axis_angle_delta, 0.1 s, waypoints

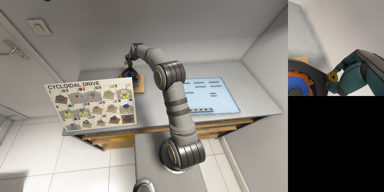R 646 188 133, 2 0 -100, 90 44 2, 10, tips 12 24 104, 13 55 105, 5 38 53. Base. Head -6 57. Camera 10 152 690, 55 -6 -83, -10 -99 0

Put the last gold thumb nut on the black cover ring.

position: 0.0 0.0 -0.2; rotation: -0.58 0.32 0.75 0.3; gripper: 0.9; thumb: 0.0 -0.1 0.0; index: 0.0 0.1 0.1; middle: 0.0 0.0 0.0
base: 0.0 0.1 0.0
head: -0.2 0.0
